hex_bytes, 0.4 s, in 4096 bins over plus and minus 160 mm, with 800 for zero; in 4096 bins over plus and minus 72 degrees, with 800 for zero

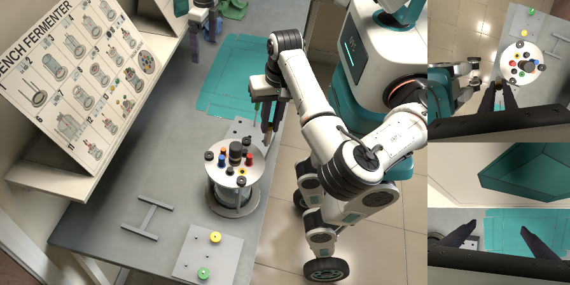R -30 741 1031, 0 100 0, 41 0 91, 128. L 152 702 628, 0 100 0, -99 0 -14, 19. Base. Camera 973, 0 77 63, 100 0 0

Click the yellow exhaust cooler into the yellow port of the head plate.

800800800800800800000AD8A866777F8801692EF3800800800
